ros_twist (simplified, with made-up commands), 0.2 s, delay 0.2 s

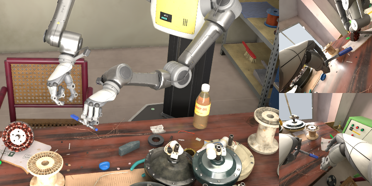R 849 -63 133, 11 40 -91, 98 -20 3, 12, tips 16 30 122, 18 71 123, 7 47 80, -11 43 71. L 874 62 95, 51 11 -85, -86 3 -51, 0, tips 18 -41 122, 19 -59 123, 7 -49 67, -11 -47 60. Camera 1780 803 1018, -72 -42 -55, -53 85 4

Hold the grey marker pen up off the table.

right_twist: {linear: {x: -0.001, y: 0.002, z: -0.002}, angular: {x: -0.03, y: -0.03, z: 0.03}}
right_gripper: {position: 0.013}
right_thumb: {thumb_x: 0.000, thumb_y: 0.000, thumb_z: 0.000}
right_index: {index_x: 0.000, index_y: 0.000, index_z: 0.000}
right_middle: {middle_x: 0.000, middle_y: 0.000, middle_z: 0.000}
right_ring: {ring_x: 0.000, ring_y: 0.000, ring_z: 0.000}
left_twist: {linear: {x: -0.001, y: -0.001, z: 0.001}, angular: {x: 0.00, y: 0.00, z: 0.00}}
left_gripper: {position: 0.000}
left_thumb: {thumb_x: 0.000, thumb_y: 0.030, thumb_z: 0.020}
left_index: {index_x: -0.004, index_y: -0.030, index_z: 0.025}
left_middle: {middle_x: 0.000, middle_y: -0.009, middle_z: -0.009}
left_ring: {ring_x: 0.000, ring_y: 0.000, ring_z: 0.000}
